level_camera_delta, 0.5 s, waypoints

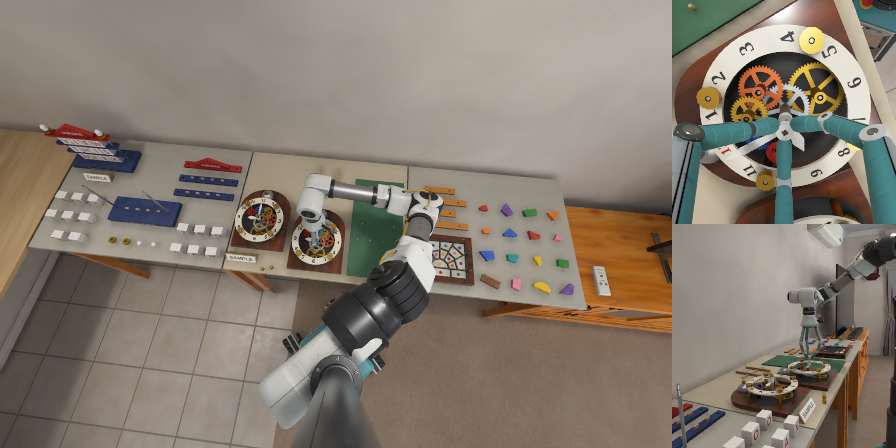R -81 1104 408, 0 100 0, -90 0 -43, 12, tips 0 -12 199, 12 7 199, -11 6 199. Base. Head -39 67. Camera 1228, 0 92 39, 100 0 0

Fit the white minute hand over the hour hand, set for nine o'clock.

R496502501500504501488t500507498i491495497m509495497 B500500500
